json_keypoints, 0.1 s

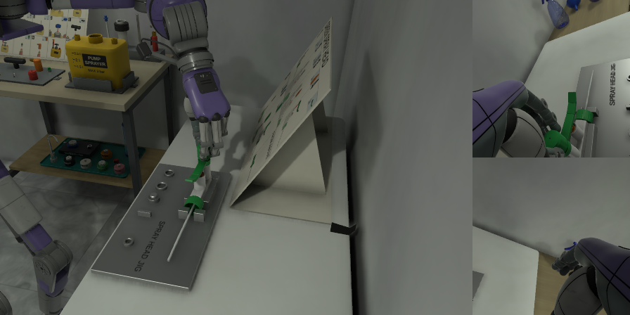R 520 -184 417, 0 0 -100, 100 0 0, 96, tips 15 -12 123, 21 106 124, 4 106 125, -13 107 122. L 590 172 109, 0 1 -100, -84 54 1, 18, tips 15 -31 124, 24 -64 125, 6 -63 125, -10 -41 58. Camera 950 -343 508, -41 72 -56, 86 51 3
{"right": {"points": [519.6, -184.3, 536.9, 461.8, -184.3, 416.8, 577.8, -184.4, 417.0], "thumb": [14.9, -12.0, 123.1], "index": [21.1, 105.6, 124.2], "middle": [3.9, 106.3, 125.3], "ring": [-12.5, 106.7, 121.6]}, "left": {"points": [590.8, 170.1, 229.3, 574.5, 181.6, 109.5, 606.4, 161.5, 109.1], "thumb": [14.9, -30.9, 123.9], "index": [23.8, -63.8, 125.3], "middle": [6.2, -63.4, 125.0], "ring": [-9.7, -40.8, 57.8]}}

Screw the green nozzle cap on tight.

{"right": {"points": [519.8, -184.4, 536.8, 462.0, -184.4, 416.7, 578.0, -184.5, 416.8]}, "left": {"points": [591.4, 170.6, 229.2, 584.2, 180.6, 109.3, 597.8, 161.5, 109.2], "thumb": [14.9, -34.4, 123.0], "index": [23.3, -62.3, 124.2], "middle": [6.2, -61.9, 124.0], "ring": [-9.7, -42.1, 57.2]}}
